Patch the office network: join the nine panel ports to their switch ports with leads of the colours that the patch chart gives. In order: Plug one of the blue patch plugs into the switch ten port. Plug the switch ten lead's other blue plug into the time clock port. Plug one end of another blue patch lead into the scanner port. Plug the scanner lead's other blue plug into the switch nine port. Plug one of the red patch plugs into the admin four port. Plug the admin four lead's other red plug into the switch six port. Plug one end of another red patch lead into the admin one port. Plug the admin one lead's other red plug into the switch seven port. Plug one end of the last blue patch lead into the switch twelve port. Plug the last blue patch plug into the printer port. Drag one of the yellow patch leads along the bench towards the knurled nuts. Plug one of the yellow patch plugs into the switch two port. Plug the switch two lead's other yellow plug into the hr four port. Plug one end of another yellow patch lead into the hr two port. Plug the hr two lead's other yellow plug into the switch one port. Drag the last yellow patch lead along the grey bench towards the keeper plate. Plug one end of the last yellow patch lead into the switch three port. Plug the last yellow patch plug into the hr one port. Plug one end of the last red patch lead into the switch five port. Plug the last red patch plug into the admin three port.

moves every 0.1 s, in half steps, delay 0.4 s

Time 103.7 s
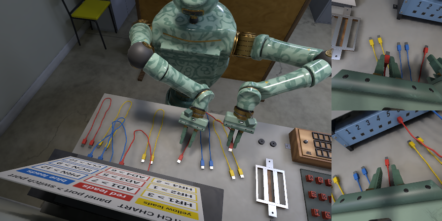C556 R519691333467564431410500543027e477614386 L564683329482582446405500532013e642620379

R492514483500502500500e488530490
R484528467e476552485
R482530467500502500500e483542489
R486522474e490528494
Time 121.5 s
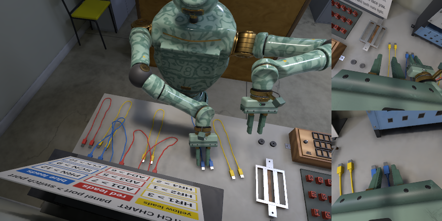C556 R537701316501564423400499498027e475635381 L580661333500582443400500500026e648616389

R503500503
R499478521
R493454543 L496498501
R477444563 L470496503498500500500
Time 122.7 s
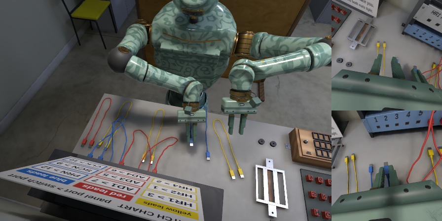C556 R523685337501569427400500498014e458618385 L560662332501580440400501499026e633606379

R450474526513500501500 L493592495482502500500
R472486514508500500500 L502580498484500502500
R491494504 L502560498486500501500
L502538500
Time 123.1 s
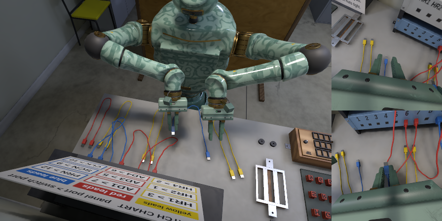C556 R504676345501579439400500499014e439610394 L545675331501573432400501499026e614605368

L502520500496500501500
hold
hold
hold
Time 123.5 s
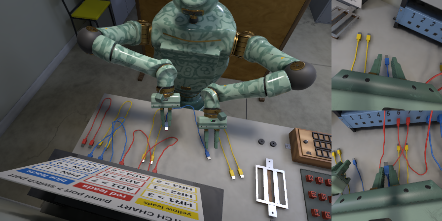C556 R499674348501582443400500499014e432608399 L545690330501565424400500499026e607616361

L492480518500498500500
L483466535500494500500
L482484537500484498500
L488510529500474498500
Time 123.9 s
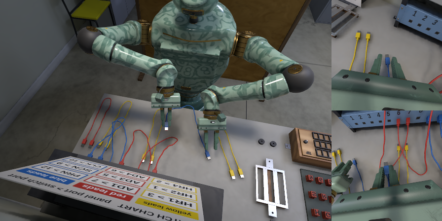C556 R499674348501582442400500499014e432608399 L545692330500564423400500499026e606618360

L492518520500474500500
L495514515500480500500
L498508511500488500500
L499504506500494500500
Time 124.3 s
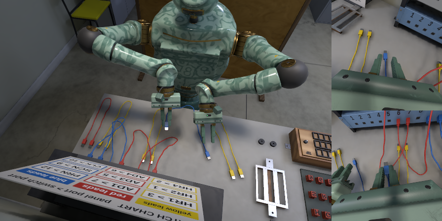C556 R499674348501582442400500499014e432608399 L542689337507564424400500491026e599613360

L498502502
hold
L500500502
hold
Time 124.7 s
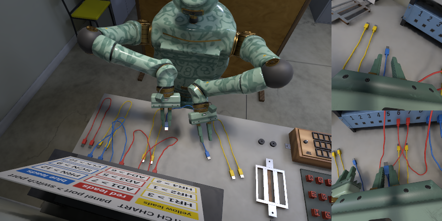C556 R499674348501582442400500499014e432608399 L541691339517564425402500478026e587612360

L502502498
L502512481500498500500
L505524466500496500500
L506524464
L508520470
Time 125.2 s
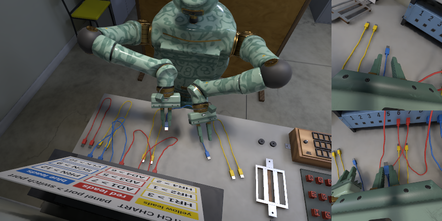C556 R499674348501582442400500499014e432608399 L541692339517564425403500478026e586612360

L507520478500500500500
L506518480
L503514487
L501510494
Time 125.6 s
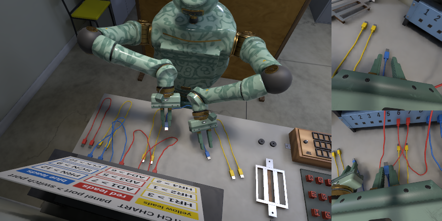C556 R499674347501582442400500499014e432608399 L542697332519564426403500476026e588617358

L501506496
L502506498
hold
hold
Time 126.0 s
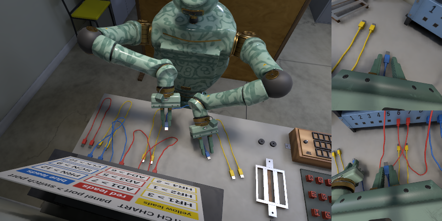C556 R499674347501582442400500499014e432608399 L543701329519564426403500475026e590621357

L500502500500500500473
hold
hold
hold
R500494500 L500496502
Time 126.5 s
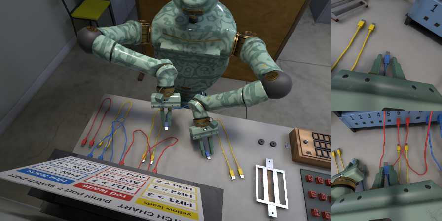C556 R499674348501582442400500499014e432608399 L543702328519564426403500475026e590622357

R500468500 L498468509
R500438502 L495434515
R499416504 L497408515
R494406501 L500396508
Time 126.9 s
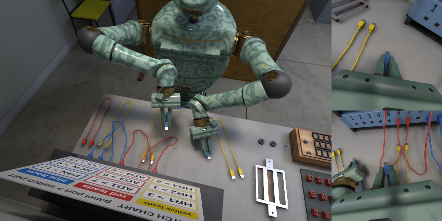C556 R499674348501582442400500499014e432608399 L543702328519564425403500475013e590622357

R475408491496504501500 L499392504
R455416483492510502500 L498390502
R431442477490514500500e470484540 L499390504
R413468470488518501500e459502536 L499390504
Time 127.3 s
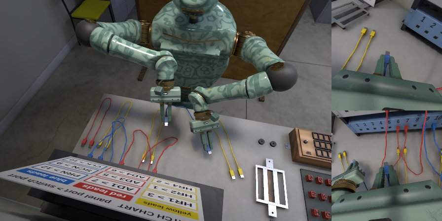C556 R499662348501582442400500499014e431602403 L542689330518564425403500476013e592613360

R402486467486520503500 L498390502
R402494467484520504500 L494396501500502500500
R420498473486516503500 L470428496500512500500
R443500482490512502500 L444460490502524502500
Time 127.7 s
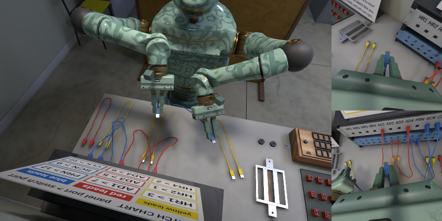C556 R490645344497579439400500506014e427596411 L542665331519564426403500476013e598598367

R469500489 L427484486504532501500
L418496484506536501500
R500498502 L414500484506538501500
L417500486504536501500
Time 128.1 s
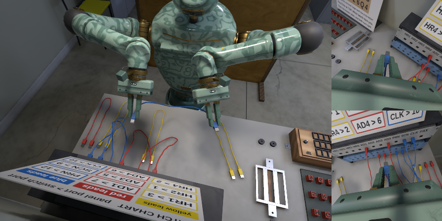C556 R469643337487572432402500519014e417601417 L539644331516565426402500479013e601590374

L430500489502530502500
L447502491502524502500
L470502496502514500500
L490500500500506500500
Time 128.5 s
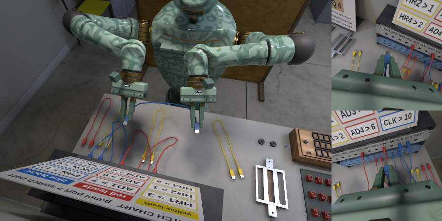C556 R465643336484571431402500522014e416602418 L522642328497569428400501505013e596597368

hold
hold
hold
hold
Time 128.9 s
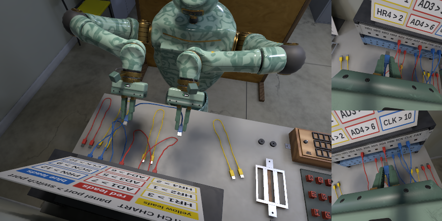C556 R465643336484571431402500522014e416602418 L510643326485571431402500522013e592602365

hold
B500497500
B500487500
B500475499
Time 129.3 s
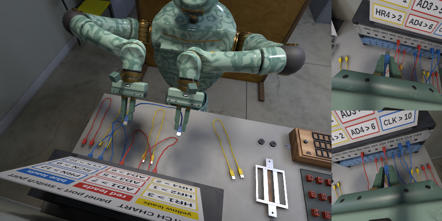C556 R465643336484571431402500522014e416602418 L510643326484571431403500523013e592602365

B500464499
B499455499
B499451499
B500452499
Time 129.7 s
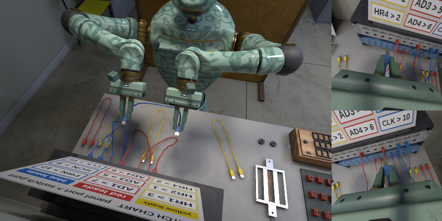C556 R462643336484571431402499522014e413602419 L507643327484571431403500522013e590602365

B500457499
B500465500
B500477500
hold
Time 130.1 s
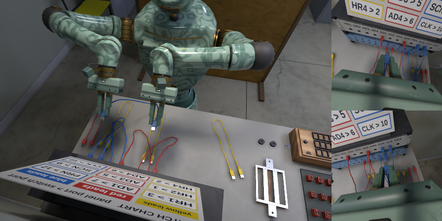C556 R442643342484571431402500522014e395602423 L486643332484571431403500523013e571602369

hold
R506498499
hold
hold
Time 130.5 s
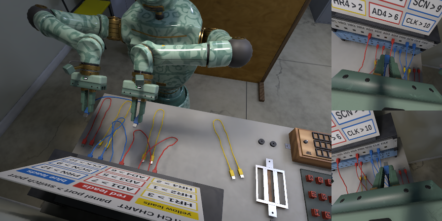C556 R428643345484571431402500522014e380602427 L473643335484571431403501523013e556602372

hold
hold
hold
hold
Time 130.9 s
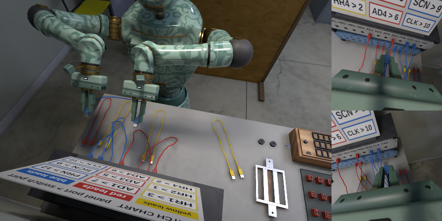C556 R429643344484571431403500522014e380602427 L474643334484571431403500523013e556602373

R490498467494500501500 L489502472
R483504434490500502500 L483510444
R481536426488500501500 L483542444
R484566440488502501500 L487568462
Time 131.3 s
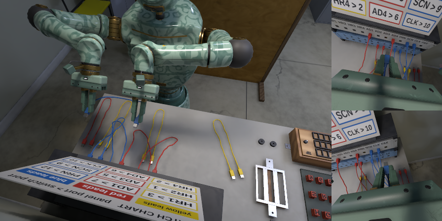C556 R429643344484571431403500522014e380602427 L474643334484571431403500523013e556602373

R490588467 L493570479498500500500
R498602490 L498556490
R500608500 L500532498
R499610502e498550482
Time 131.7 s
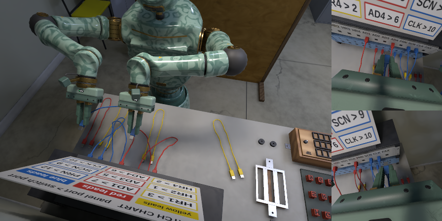C556 R426648331483566427403500522014e381607422 L471649324484571432403500523013e553607370

R500608498
R498598490
R492566467
R488530447
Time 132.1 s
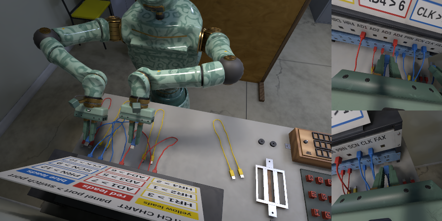C556 R425671329483565426403500523014e380619416 L470659322484571431403500523013e552615367

R491508459
R495498479
R498496492
hold
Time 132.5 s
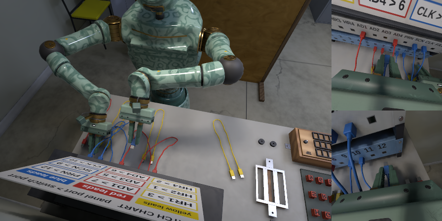C556 R424689323483565426403500522014e381630412 L470659322484571431403500523013e552615367

hold
hold
hold
hold
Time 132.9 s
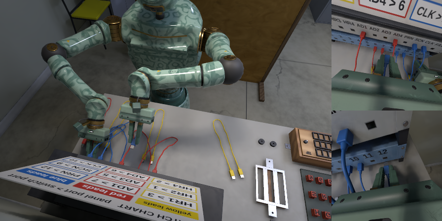C556 R423690319483564425403500522014e383631409 L470659322484571431403500523013e552615367

R498498492
R496498482
R496498481
R496498482
R496498484
R496498482
R495498479
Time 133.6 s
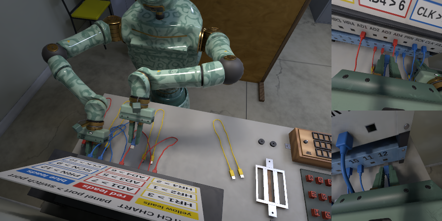C556 R422690317483565426403500522014e384631409 L470659322484571431403500523013e552615367

R495498479
R495498481
hold
R499498494 L500500498
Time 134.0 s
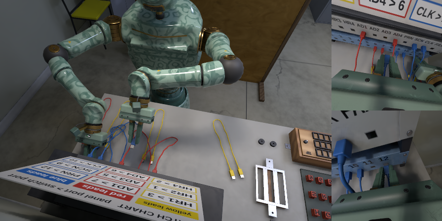C556 R421690313483565426402500522014e386632407 L470659323484571431403500523013e552615367

R500498498
R500498502
R501498504
hold
